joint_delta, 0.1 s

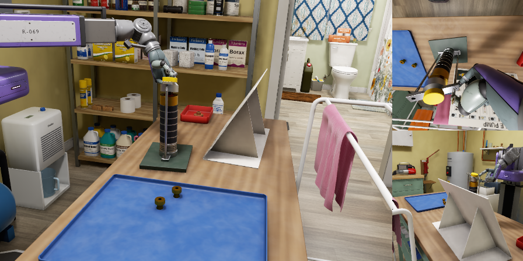R joints -42 90 84 -43 -76 -89, 618 272 263, 78 -60 -16, -1 25 -97, 3, tips 14 34 120, 15 72 123, 7 33 70, -8 29 64, -17 31 57. Torso joints 705. Base. Camera 908 -838 503, -17 92 -34, 98 19 5

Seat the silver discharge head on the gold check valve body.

R492487491461537546497t511545467i518433453m500500500r500500499l501500501 B500500500
